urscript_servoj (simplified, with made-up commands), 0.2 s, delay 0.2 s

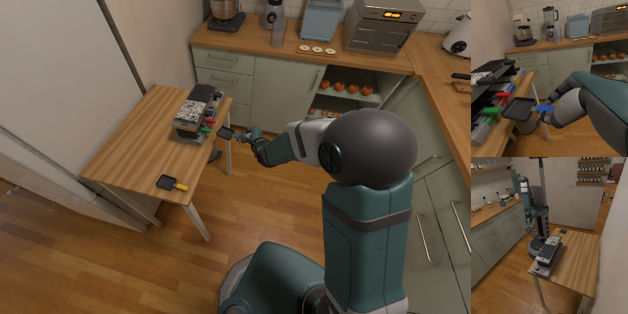R joints -48 31 121 -31 63, 440 473 91, -3 76 -65, 100 4 0, 5, tips 15 31 124, 16 59 126, 7 45 63. Torso joints 639. Base. Head 33 56. Camera 0 212 698, 47 30 -83, 54 -84 0
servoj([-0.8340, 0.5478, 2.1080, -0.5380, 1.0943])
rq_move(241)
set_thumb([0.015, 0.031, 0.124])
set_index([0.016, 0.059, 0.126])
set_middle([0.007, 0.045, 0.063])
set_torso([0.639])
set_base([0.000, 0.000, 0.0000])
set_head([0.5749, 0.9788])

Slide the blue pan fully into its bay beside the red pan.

servoj([-0.8349, 0.5476, 2.1088, -0.5394, 1.0952])
rq_move(255)
set_thumb([0.017, 0.050, 0.118])
set_index([0.019, 0.040, 0.118])
set_base([0.106, 0.000, 0.0040])
